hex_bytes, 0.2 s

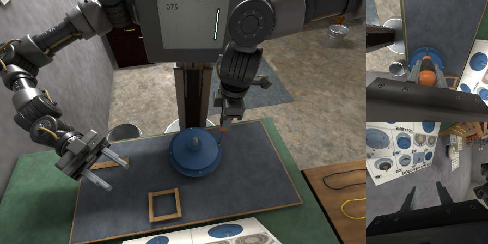R -169 397 143, 86 6 -51, 51 0 86, 46. L 113 452 329, 0 100 1, -2 1 -100, 29. Base. Camera 672, -3 81 58, 100 4 0

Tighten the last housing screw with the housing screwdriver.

80080080080080080093D802804843800800800FFF800800800
